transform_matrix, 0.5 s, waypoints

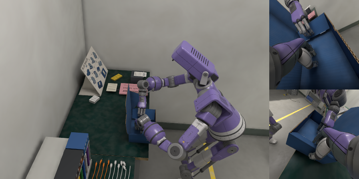R 459 -116 826, 0 2 -100, 1 100 2, 44, tips 15 19 124, 21 77 125, 4 80 125, -12 76 122. L 467 42 797, 1 0 -100, -26 97 -1, 23, tips 14 -30 123, 21 -67 124, 4 -69 125, -13 -71 122. Base. Camera 479 1323 2065, 3 -82 -58, -100 -6 4
right matrix: -1.000 0.009 0.000 0.459 0.009 1.000 0.024 -0.116 0.000 0.024 -1.000 0.826; gripper: 0.044; thumb: 0.015 0.019 0.124; index: 0.021 0.077 0.125; middle: 0.004 0.080 0.125; ring: -0.012 0.076 0.122
left matrix: -0.966 -0.259 0.011 0.467 -0.259 0.966 -0.003 0.042 -0.009 -0.006 -1.000 0.797; gripper: 0.023; thumb: 0.014 -0.030 0.123; index: 0.021 -0.067 0.124; middle: 0.004 -0.069 0.125; ring: -0.013 -0.071 0.122
base: 0.000 0.000 0.000

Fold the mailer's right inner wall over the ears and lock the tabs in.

right matrix: -0.999 0.012 0.034 0.459 0.004 0.969 -0.246 -0.119 -0.036 -0.246 -0.969 0.812; gripper: 0.032; thumb: 0.015 0.026 0.124; index: 0.021 0.070 0.125; middle: 0.004 0.075 0.125; ring: -0.012 0.071 0.122
left matrix: -0.966 -0.258 0.002 0.465 -0.258 0.966 0.002 0.044 -0.002 0.002 -1.000 0.786; gripper: 0.031; thumb: 0.015 -0.024 0.124; index: 0.021 -0.071 0.125; middle: 0.004 -0.070 0.125
base: 0.000 0.000 -0.001
